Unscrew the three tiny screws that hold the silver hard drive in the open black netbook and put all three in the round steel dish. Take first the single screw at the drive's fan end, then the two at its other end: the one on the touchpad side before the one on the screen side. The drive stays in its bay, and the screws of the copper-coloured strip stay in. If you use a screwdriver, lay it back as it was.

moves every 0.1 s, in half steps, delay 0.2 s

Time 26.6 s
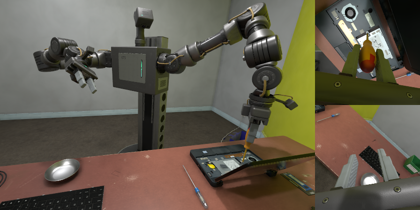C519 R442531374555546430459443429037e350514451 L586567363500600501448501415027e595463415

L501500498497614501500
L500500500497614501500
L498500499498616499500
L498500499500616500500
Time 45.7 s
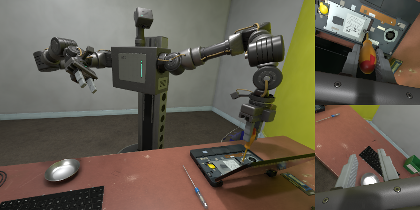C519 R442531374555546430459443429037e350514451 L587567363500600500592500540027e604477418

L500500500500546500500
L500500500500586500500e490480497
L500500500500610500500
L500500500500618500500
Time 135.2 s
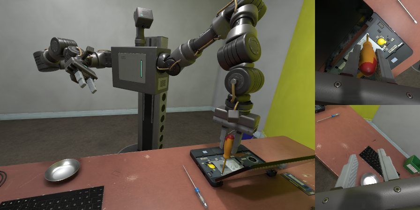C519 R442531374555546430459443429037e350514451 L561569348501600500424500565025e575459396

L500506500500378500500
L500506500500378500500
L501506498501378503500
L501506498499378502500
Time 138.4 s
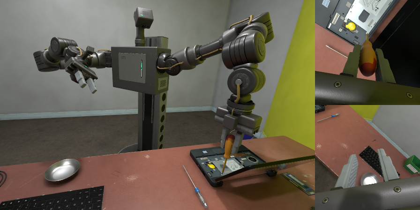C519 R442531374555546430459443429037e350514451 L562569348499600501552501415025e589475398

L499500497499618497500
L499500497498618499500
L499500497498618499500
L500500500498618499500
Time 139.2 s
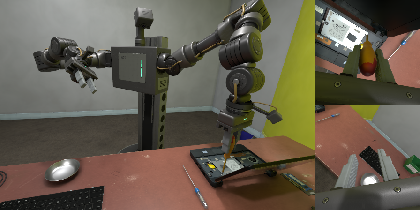C519 R442531374555546430459443429037e350514451 L561569348500600501411500454025e582465397

L498500499498618499500
L500500500498618499500e472474496
L500500500500618500500
L500500500499618502500
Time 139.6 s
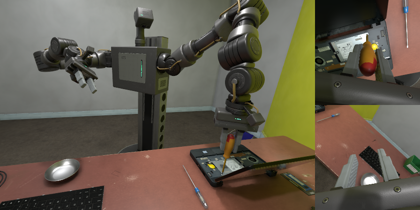C519 R442531374555546430459443429037e350514451 L561569348500600500406500534025e578461396

L500500500500620500500
L502500501498618499500
L502500501498618499500
L502500501500618500500
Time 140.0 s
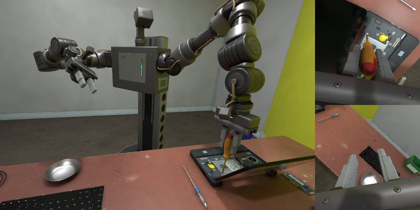C519 R442531374555546430459443429037e350514451 L561569348500600501461500592025e572457395

L503500499500610500500
L501502498498574499500
L500506500498524499500
L500506500498460499500
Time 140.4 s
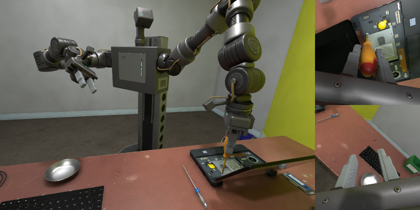C519 R442531374555546430459443429037e350514451 L561569348500600501536500593025e567454394

L501506498500412500500
L501506498499386502500
L501506498499380502500
L498506499500380500500
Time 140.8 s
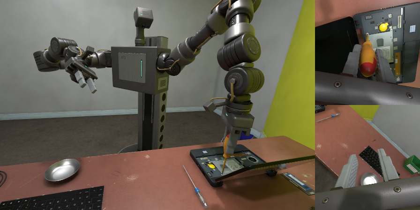C519 R442531374555546430459443429037e350514451 L561569348500600500504500600025e568454394

L498506499500378500500e522520501
L498506499500378500500
L501506498499378502500
L501506498499378502500
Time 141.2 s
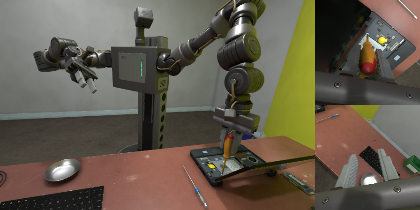C519 R442531374555546430459443429037e350514451 L561569348501600500430500572025e573458395

L501506498499380502500
L500506500500378500500
L500506500500380500500
L500506500499378502500
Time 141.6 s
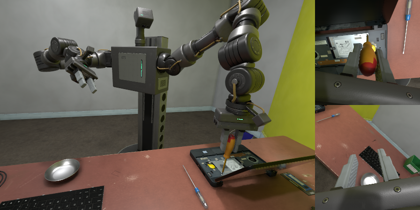C519 R442531374555546430459443429037e350514451 L561569348500600500400500498025e578462396

L500506500499380502500
L501506498499380502500
L501506498499380502500
L500506500499380502500
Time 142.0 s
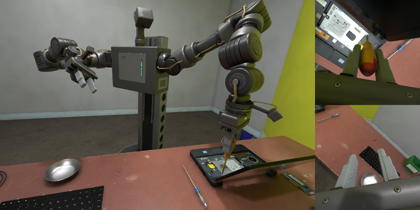C519 R442531374555546430459443429037e350514451 L561569348501600500434501425025e583466397

L500506500499380502500
L500506500499378502500
L500506500499378502500
L500506500499378502500
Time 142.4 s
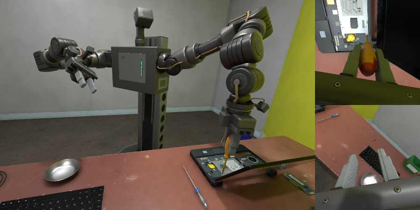C519 R442531374555546430459443429037e350514451 L562569348501600501510500400025e586471397

L500506500499380502500
L500506500499380502500
L498506499500380500500
L498506499500378500500
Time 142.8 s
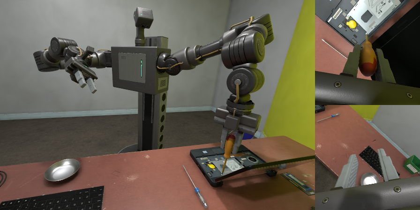C519 R442531374555546430459443429037e350514451 L562569348500600500580500439025e590476398

L499506502500386500500
L499506502499424502500
hold
L500506500
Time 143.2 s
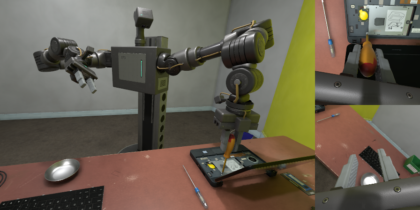C519 R442531374555546430459443429037e350514451 L561569348500600500599499512025e591480397

L500506500500498500500
hold
hold
L500502500e497494501
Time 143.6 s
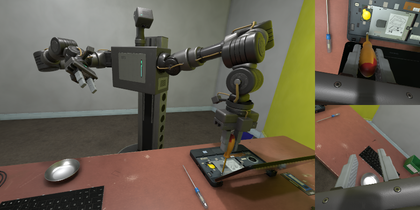C519 R442531374555546430459443429037e350514451 L561569348500600500598500519025e592481398

L500500500500506500500e494480503
L500500500500544500500e487470502
L501500498500588500500
L501500498500612500500
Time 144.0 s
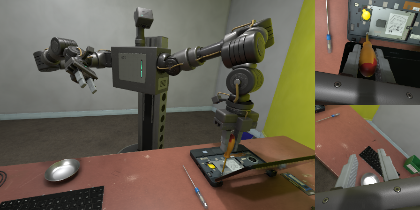C519 R442531374555546430459443429037e350514451 L561569348500600500599500515025e591479398

L501500498500618500500
L501500498500618500500
L501500498500620500500e493486501
L501500498498618499500
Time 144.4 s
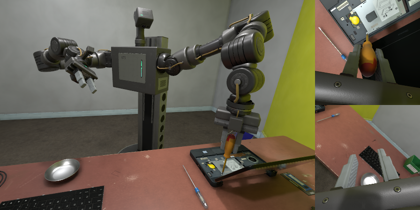C519 R442531374555546430459443429037e350514451 L561569348500600500582501443025e588474398

L501500498498618499500
L501500498498620499500
L499500497498618499500
L498500499498618499500
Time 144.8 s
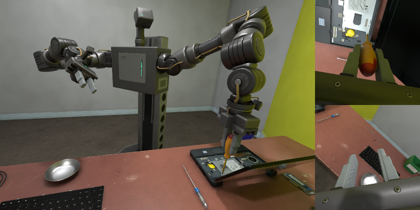C519 R442531374555546430459443429037e350514451 L561569348499600501515501401025e586471398

L498500499498620499500
L498500499498620499500
L498500499497618501500
L500500500497618501500
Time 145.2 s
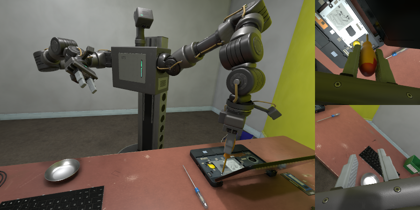C519 R442531374555546430459443429037e350514451 L561569348500600501437501422025e583466397

L500500500497618501500e476474498
L498500499498618499500
L498500499498620499500
L498500499500618500500
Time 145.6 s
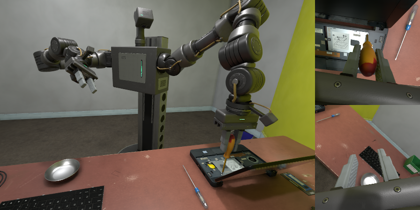C519 R442531374555546430459443429037e350514451 L561569348500600501400500493025e578462397

L500500500499618502500
L500500500499618502500
L500500500497618501500
L500500500498618499500
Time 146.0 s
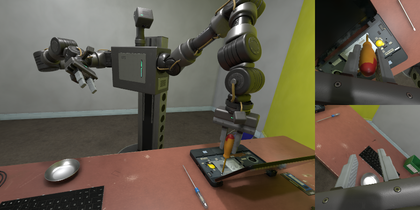C519 R442531374555546430459443429037e350514451 L561569348500600501427500569025e573457395

L502500501498618499500
L502500501500618500500e485492498
L503500499500612500500e502500501
L503504499500572500500
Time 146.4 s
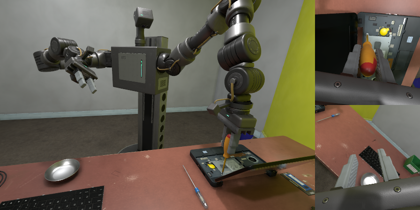C519 R442531374555546430459443429037e350514451 L561569348500600500500500600025e568454395

L501506498498522499500
L500506500498460499500
L498506499498412499500
L501506498500388500500
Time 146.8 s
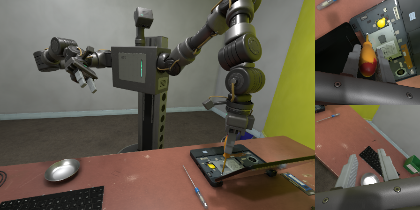C519 R442531374555546430459443429037e350514451 L561569348500600500538500593025e568454395

L501506498500380500500
L501506498500378500500
L500506500500380500500
L500506500499380502500
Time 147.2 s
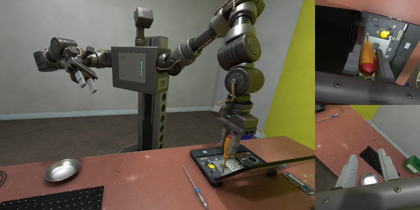C519 R442531374555546430459443429037e350514451 L561569348500600500464500593025e573457395

L500506500499380502500
L500506500500378500500
L498506499500378500500
L500506500500378500500
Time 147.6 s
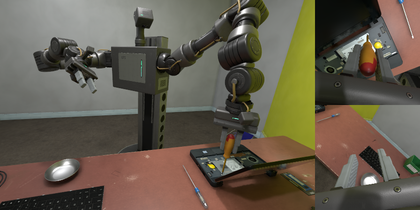C519 R442531374555546430459443429037e350514451 L561569348500600500407500538025e578461396

L501506498499380502500
L501506498499380502500
L501506498499380502500
L500506500499380502500
